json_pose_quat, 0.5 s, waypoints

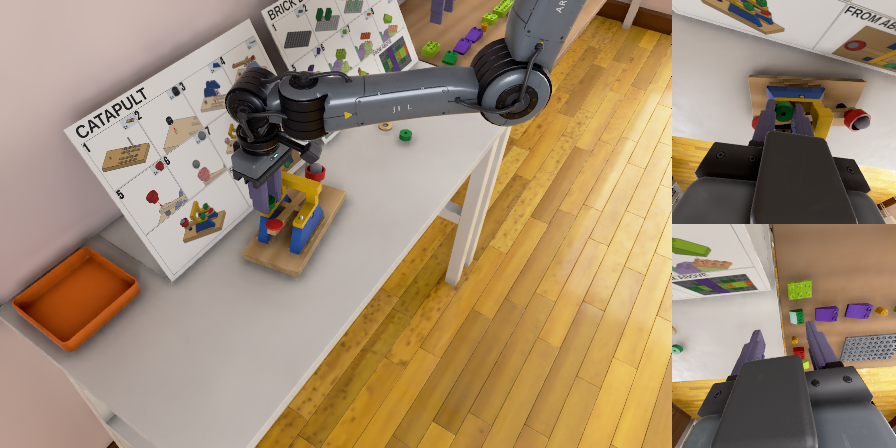R 380 -281 138, 0 0 -100, 0 -100 0, 60. L 406 435 101, 0 0 -100, -4 -100 0, 25. Base. Camera -33 975 782, 33 -59 -73, -87 -49 1
{"right": {"position": [0.380, -0.281, 0.138], "rotation": [0.000, 1.000, 0.000, 0.000], "gripper": 0.060}, "left": {"position": [0.406, 0.435, 0.101], "rotation": [0.002, 1.000, -0.018, 0.001], "gripper": 0.025}, "base": [0.000, 0.000, 0.000]}

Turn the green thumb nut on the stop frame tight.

{"right": {"position": [0.380, -0.282, 0.138]}, "left": {"position": [0.406, 0.435, 0.099], "rotation": [0.002, 0.820, -0.572, 0.000], "gripper": 0.020}}
